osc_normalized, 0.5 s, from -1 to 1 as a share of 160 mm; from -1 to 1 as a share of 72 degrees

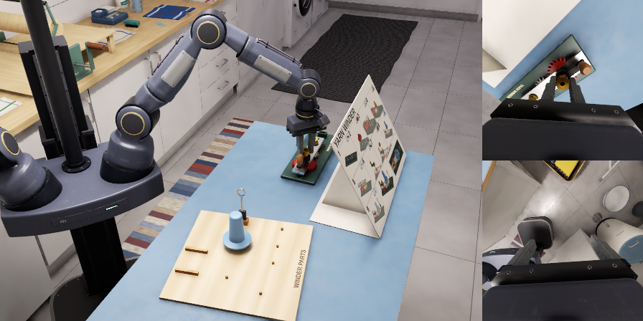R 375 -424 1169, 0 0 -100, 0 -100 0, 110. L 271 651 938, 0 0 -100, -6 -100 0, 25. Base. Camera 1341 -19 1768, -76 32 -57, 41 91 -4

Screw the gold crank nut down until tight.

[0.000, -0.002, -0.001, 0.000, 0.000, 0.000, -1.00, 0.001, 0.005, -0.008, 0.003, -0.005, -0.829, 1.00, 0.000, 0.000, 0.000]
